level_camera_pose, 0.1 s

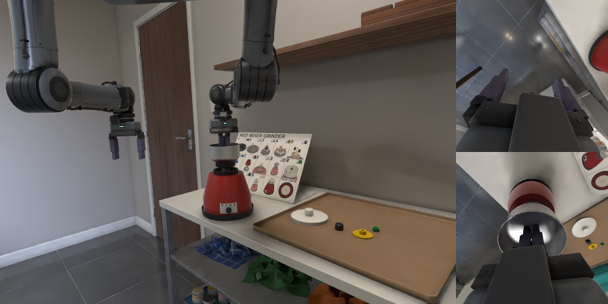R -18 140 963, 0 100 0, 98 0 22, 7. L -367 134 958, 0 100 0, 98 0 -20, 94. Base. Camera 365, -1 14 99, 100 5 0
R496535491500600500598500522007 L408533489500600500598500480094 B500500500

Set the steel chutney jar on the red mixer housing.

R496539491500600500598500522000
